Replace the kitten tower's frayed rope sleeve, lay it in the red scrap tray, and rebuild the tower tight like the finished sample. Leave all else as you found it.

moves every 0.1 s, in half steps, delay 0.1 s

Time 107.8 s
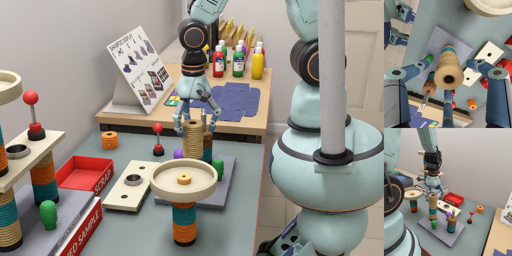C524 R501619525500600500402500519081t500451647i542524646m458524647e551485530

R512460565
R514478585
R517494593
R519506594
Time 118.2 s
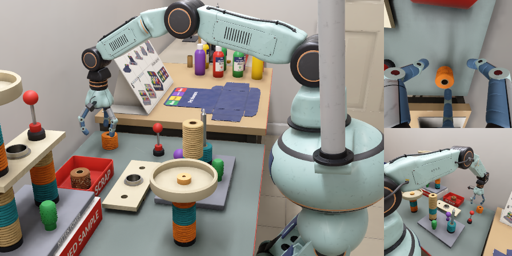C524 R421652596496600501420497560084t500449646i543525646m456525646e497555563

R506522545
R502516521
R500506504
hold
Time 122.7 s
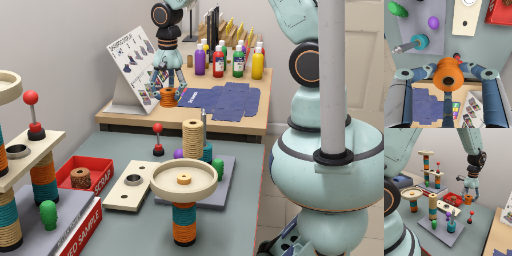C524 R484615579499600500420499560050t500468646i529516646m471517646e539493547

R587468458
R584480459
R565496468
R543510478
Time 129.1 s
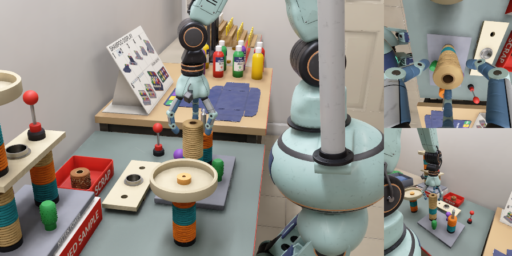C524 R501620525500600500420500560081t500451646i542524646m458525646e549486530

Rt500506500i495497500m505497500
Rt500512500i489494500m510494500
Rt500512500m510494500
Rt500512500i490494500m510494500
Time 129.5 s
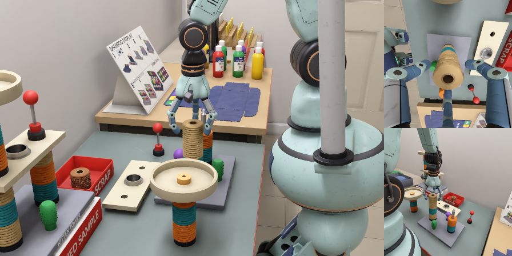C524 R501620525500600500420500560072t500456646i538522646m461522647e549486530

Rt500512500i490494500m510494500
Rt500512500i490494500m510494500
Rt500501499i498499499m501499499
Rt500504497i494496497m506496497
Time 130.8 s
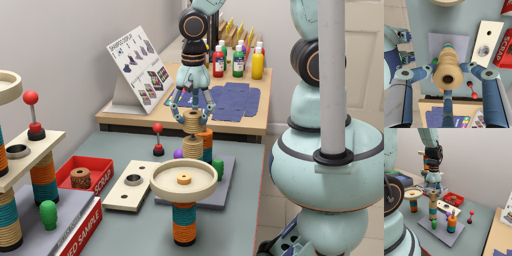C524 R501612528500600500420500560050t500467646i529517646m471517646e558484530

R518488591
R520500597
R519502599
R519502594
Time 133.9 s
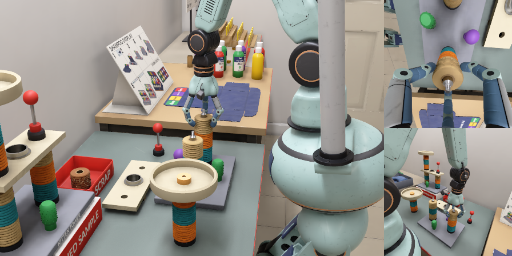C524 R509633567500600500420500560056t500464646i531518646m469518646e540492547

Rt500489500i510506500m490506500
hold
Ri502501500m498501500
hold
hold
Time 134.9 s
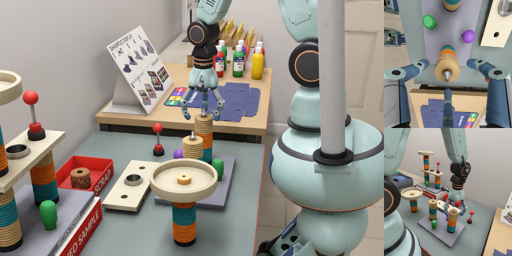C524 R508625566500600500420500559087t500448647i544526646m456526647e545489544

R431452464500488500500t500467497i529517497m471517497
R411484453498484499500t500478496i521512496m479512496
R400504448498482499500t500489496
R400516448500482500500t500496498
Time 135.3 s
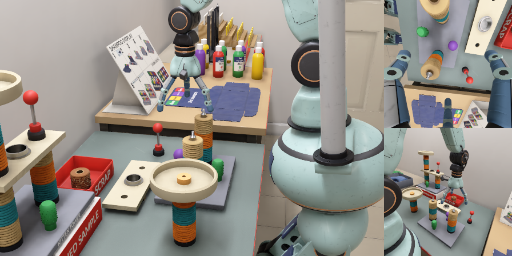C524 R492616558500600500414500551142t500414644i574543644m426543644e547488539

R409536450499482502500t500499499
R416556453499482502500
R424570459499482502500
R429578463499482502500
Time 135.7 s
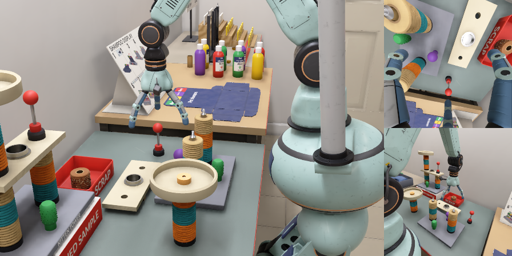C524 R473625547501600500408501539142t500412643i576544643m424544643e531496538

R432584465499482502500
R432586465499482502500
R434584466499482502500
R440580468499484502500
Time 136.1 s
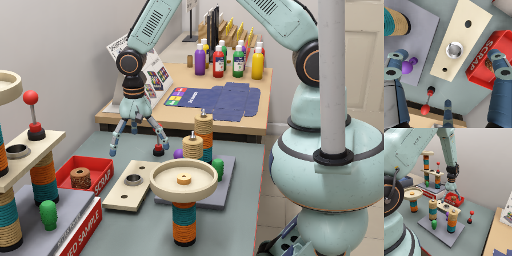C524 R458642540501600500404501526142t500412643i576544643m424544643e513510536

R458570477499490502500
R475554487498494504500
R491530496
R497510501
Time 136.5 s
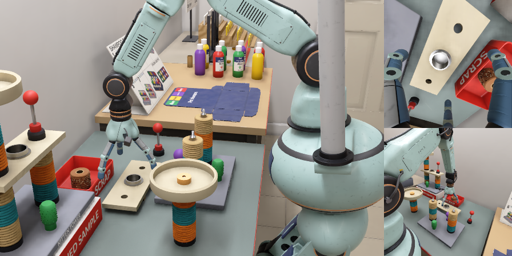C524 R450656535500600500402500519142t500412643i576544643m424544643e502523534

R502502501502500501500
hold
R500500500500500500500
hold
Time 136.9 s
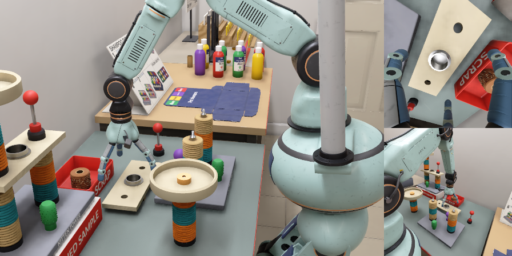C524 R450656535500600500402500519142t500412643i576544643m424544643e502524534

hold
R501518503
R504536506500502500500
R503546503
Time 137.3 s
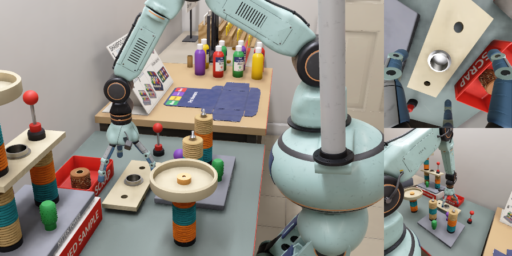C524 R450659535500600500402500519142t500412643i576544643m424544643e501525534

R502548501
R502544501
R499538502
R500522500
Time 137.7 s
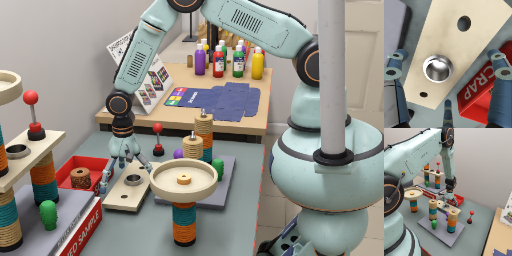C524 R450668536500600500402500520142t500412643i576544643m424544643e497532535

hold
hold
Rt500506504i495497503m505497503
Rt500512504i490494503m510494503
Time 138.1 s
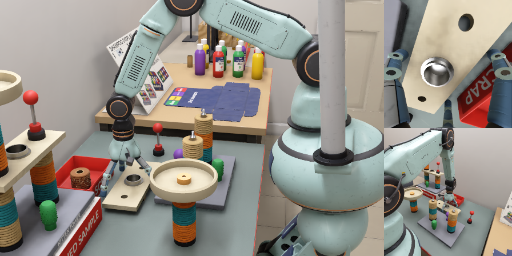C524 R450670536500600500402500520142t500412643i576544643m424544643e496534535

Ri490494503
Rt500508501i491495501m509495501
Rt500492497i489494500m511494500
Ri489494500m511494500
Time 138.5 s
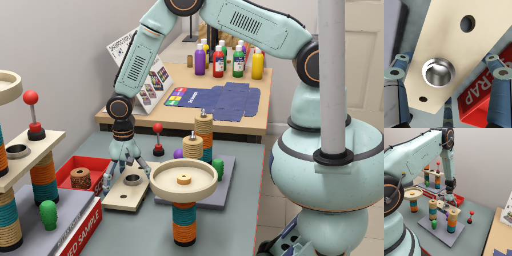C524 R450670536500600500402500520135t500423646i564537647m435538646e496534535

Ri490494500m511493500
Ri502501500m511493500
Rt500512504i495497501m505496501
Rt500521505i486492501m512492501
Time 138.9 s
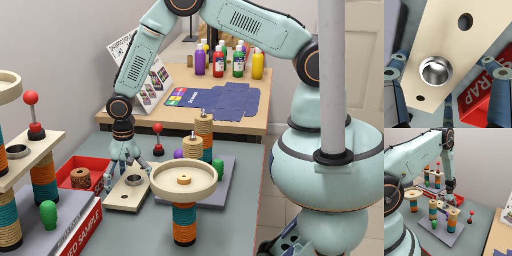C524 R450670536500600500402500520125t500414644i557533647m448531646e496534535

Rt500525505i478487500m516490500
Rt500521504i482487500m518487500
Ri489486500m514485500
Ri494486500m509484500
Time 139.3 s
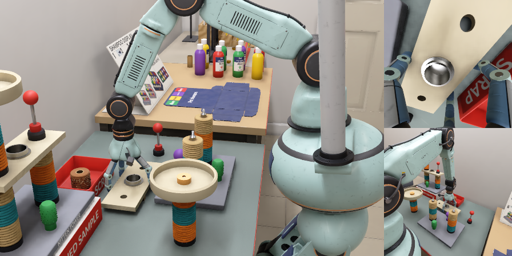C524 R450670536500600500402500520110t500421645i545533647m456532647e496534535

Rm507484499
hold
Ri496486499m505483499
R500498500
R500476500
R500446500i497486500m504483499
R500416500
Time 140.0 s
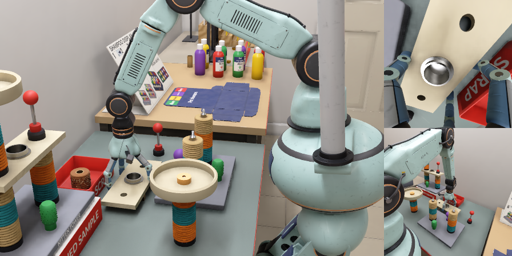C524 R450667536500600500402500520110t500419645i545532647m456531647e497533535

R500398500t499521505i499486500
R500394500
R498392499t499521505i499486500m503482499
R500392500
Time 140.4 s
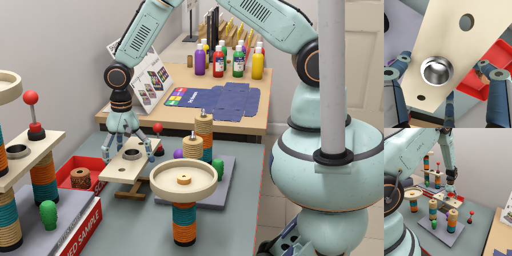C524 R450645536499600500402499520111t500419645i545532647m456531647e505519534

R502394501
R508398501t499522505i500486500
R522404505
R554436511t499522505i501485500m503483499
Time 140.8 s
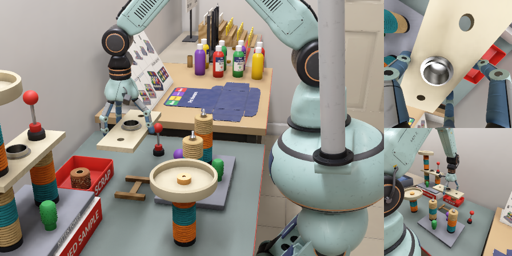C524 R452623536499600500402499520111t500419645i546531648m456530647e517506533

R586464519t499522505i501485499
R600486521t499522505
R603494520t499522505
R605496521t499522505
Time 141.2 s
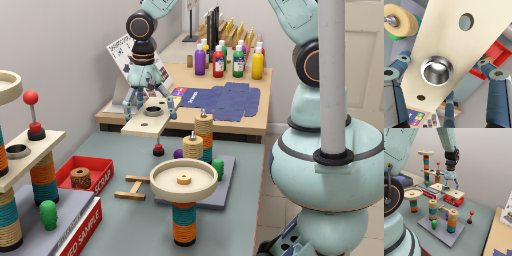C524 R470616540499600500402499520111t500418644i546531648m456530647e531495534

R601496519t498522505
R597498520t498522505
R585500516t498522505
R563508511t498522505
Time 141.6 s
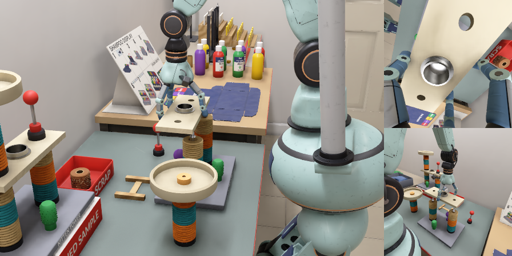C524 R492616544499600500402499520111t500418644i546531647m456530647e545488535

R538516508t498522505
R518512504t498522505i501486500
Rt498522505m503484499
Rt498522505
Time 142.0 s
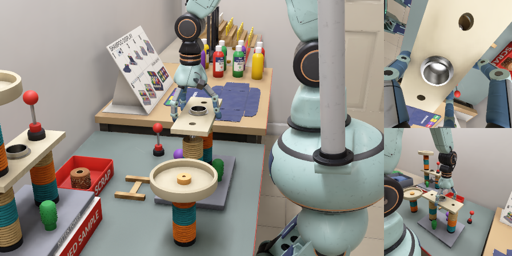C524 R499619546499600500402499520111t500418644i546531648m457530647e550486535

Rt498522505
R500500500t498522505
R498508504t498522505
R498516505t498522505
R498520505t498522505
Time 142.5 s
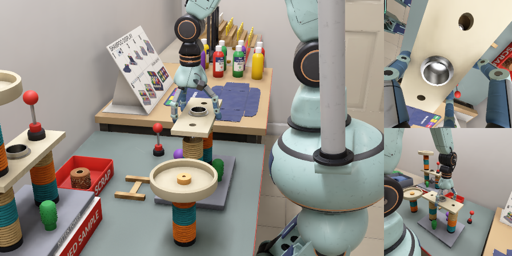C524 R499620546500600500402500520111t500418644i546531648m457530647e549487535

R499522502t498522505i501486499
R500522500t498522505
R500522500500498500500t498522505
R500518500t498522505
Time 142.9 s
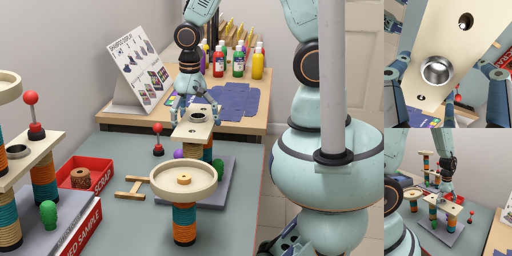C524 R498625547500600500402500520111t500418644i546530647m457530647e544489536

R500522500t498523505
Rt498523505
Ri487492500m508492500
hold
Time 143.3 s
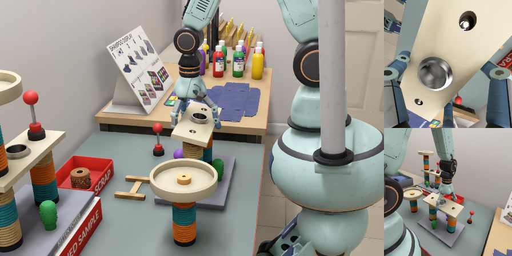C524 R499627547500600500402500519109t500418644i548527647m457526647e541490537

R499502497
R496500498
R496488500
R496472500
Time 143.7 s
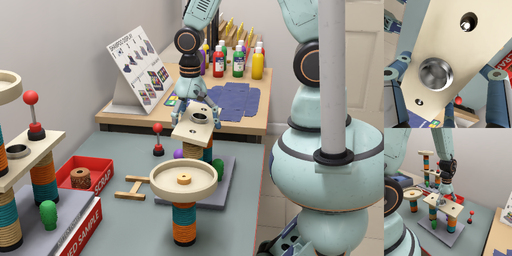C524 R499627547500600500402500519103t500420644i541529647m460528647e541490537

R498462499
R498466499t500520503i485487496m515487496
R500482500t500507498i512505499m488505499
Rt500509498i517507499m483508499
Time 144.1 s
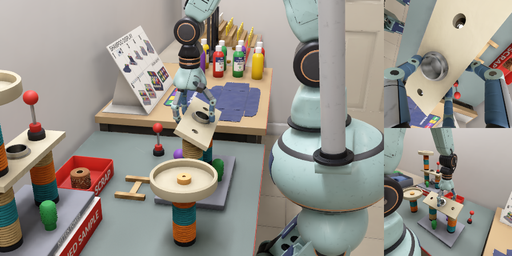C524 R498621547500600500402500519077t500436648i532521646m468520646e547487536

Rt500511498i523510500m477510500
Rt500510499i516506499m484506499
R500500500t500509499
Ri504500499m496500499
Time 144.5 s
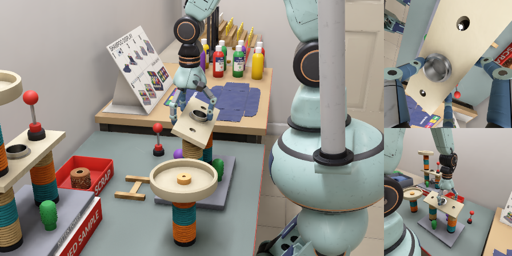C524 R498620547500600500402500519105t500443646i554532646m446532646e547487536

Ri501498500m499498500
Rt500506500i498496500m502496500
Ri497495500m503495500
Ri495494501m505494500
Rt500507500i494494501m506494500
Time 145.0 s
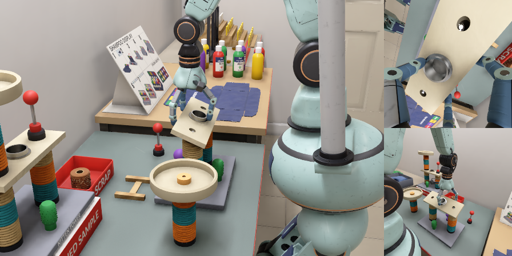C524 R498620547500600500402500519106t500444646i555532645m445532646e547487536

Ri493493501m507494501
Ri493493501m507493501
Ri493493501m507493501
Rm507493501
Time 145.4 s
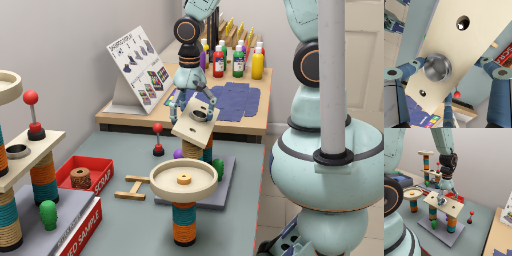C524 R498620547500600500402500519102t500443646i552530646m448530646e547487536

Rt500509500i494493500
Rt500507501i497494500m503494501
hold
R502500501
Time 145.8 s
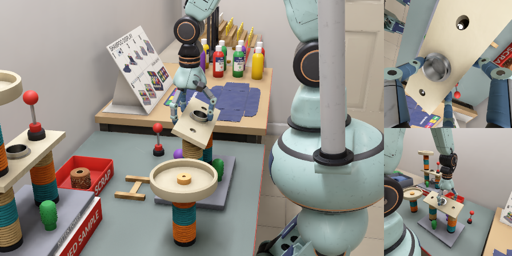C524 R498620547500600500402500519098t500442646i549529647m452529647e547487536

Rt500505500i501497500m499497500
R502500501t500507500i499496500m500497500
R502500501t500501501i505499501m494500500
R502500501t500503501i501497501m498498500
R502502501t500497501i508501500m491502500
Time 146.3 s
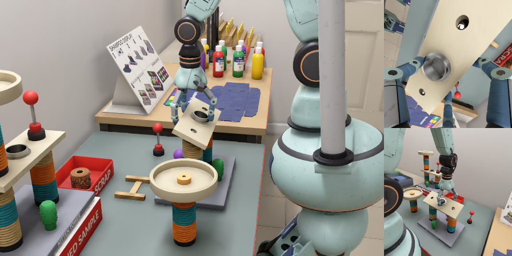C524 R499621547500600500402500519100t500441647i550529647m451528647e547487536

Rt500499501i503500500m496500500
R502502501t500494500i511505499m489505499
R502504501t500496499i505503499m495503499
R502506501t500491499i509506499m492506499
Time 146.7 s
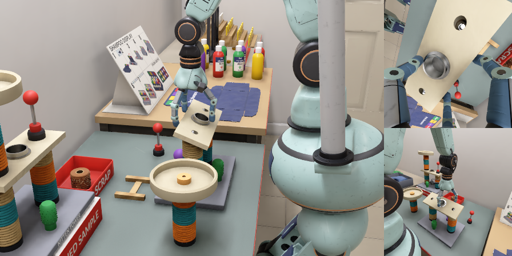C524 R499621547500600500402500519111t500437648i556530647m443530647e547487536

R502504501t500495499i500502500m500502500
R502504501t500493499i504504500m496504500
R502506501t500497500i499501500m501501500
R502506501t500494500i504504500m496503500
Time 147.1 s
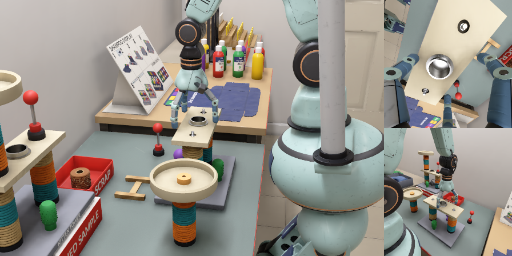C524 R500622547500600500402500519126t500429647i562535647m438535647e546488536

R502506501t500497500i501501500m499501500
R502508501t500494500i506504500m494504500
R502508501t500497500i502501500m498501500
R502508501t500494500i506503500m495503500
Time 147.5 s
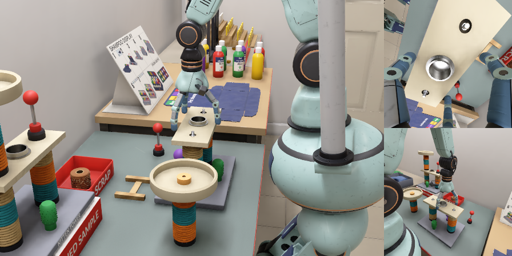C524 R500624547500600500402500519136t500424647i565538647m434538646e545488536

R502508501
R502506501m497502500
hold
hold
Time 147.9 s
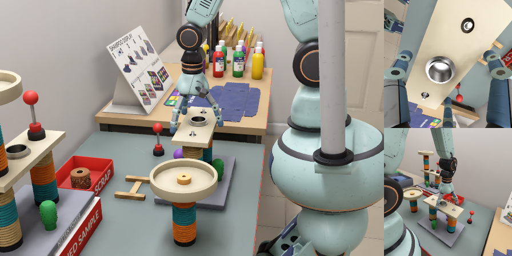C524 R500625548500600500402500519142t500418647i571541646m429541646e544489537

R499496502500498500500
R495474506500490500500
R488452517500476500500t500506500i494497500m506497500
R475456537500446500500t500513500i489494500m511494500
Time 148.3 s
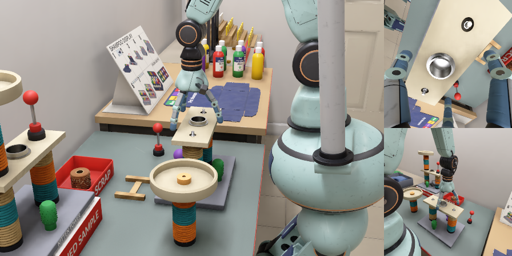C524 R500621549500600500401500514142t500418647i571541647m429541646e546488536

R460472559500418500500m510494500
R453488571501404498500t500510500i491495500m510494500
R451496570500398500500t500506500i490494500m510494500
R453500569500398500500t500505500i490494500m510494500
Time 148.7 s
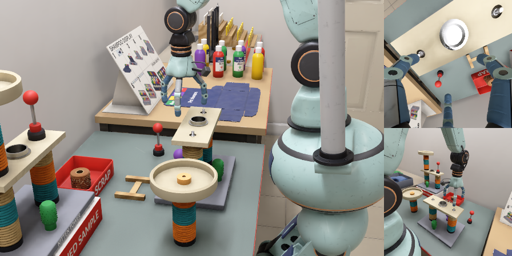C524 R491616561500600500411500454119t500432647i559534647m442534647e546488539

R453502569502400501500t500505500i490494500m510494500
R453502571502400501500t500506500i490494500m510494500
R453502571500398500500t500508500i490494500m510494500
R453502571500398500500t500508500i490494500m510494500
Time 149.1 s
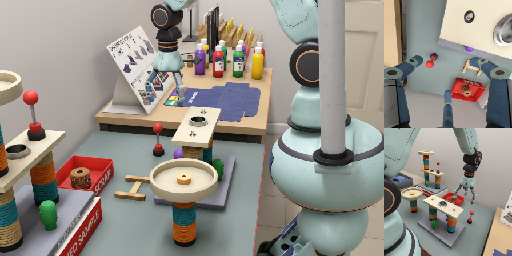C524 R481616576500600500466500406096t500439647i547527647m454526647e537494546

R453506569501400503500t500509500i490494500m510494500
R460530559501414503500t500509500i490494500m510495500
R469556543502432501500t500509500i495498500m505498500
R482576525502460501500t500510500i495498500m504498500
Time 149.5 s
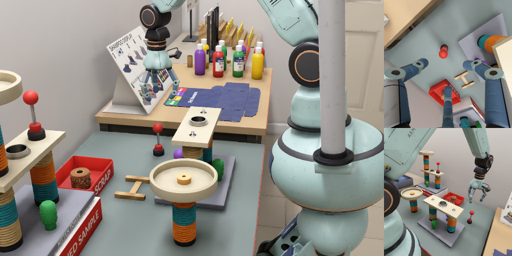C524 R472620590500600500533499405071t500450647i535520647m465520647e529501554

R494584508t500512500
R502578501t500502499i495497499m505497499
R501560498t500506498i490494497m510494497
R501534498500500500500t500503499i497498499m502498499
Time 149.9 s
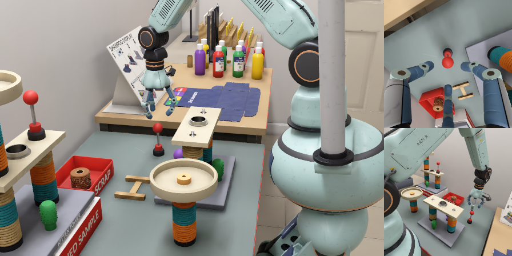C524 R470637592500600500543500410059t500459647i531518646m469518646e521511560

Rt500509499i494496498m506496498
Rt500501501i506503502m495503502
hold
R500504500t500498501
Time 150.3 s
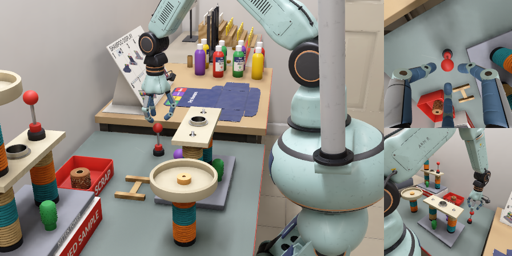C524 R470639592500600500543500410050t500465646i528516646m472516646e519513561

R499522502
R501546503
R501568503
R499582502t500506500i494497500m505497500
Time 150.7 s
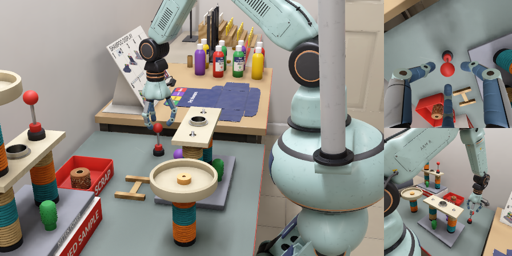C524 R470646592500600500543500410057t500463647i532518647m469518647e517516562

R500578500t500511500i490495500
R500568500t500505500i495497500
R500562500t500505500i495497500m505497500
R500552500i497498499m503498499
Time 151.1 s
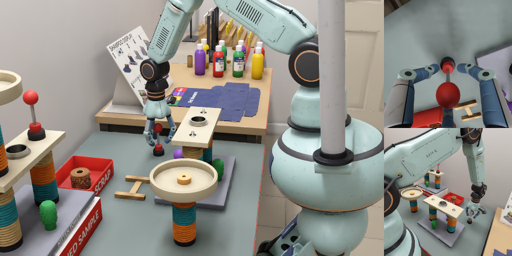C524 R470663592501600500543499410043t500471647i525515647m473515647e510527566

R500530500t500506498i493496497m507496497
Rt500502499i497498499m503498499
Rt500504498i494497498m506497498
Rt500499501i501500501m499501501
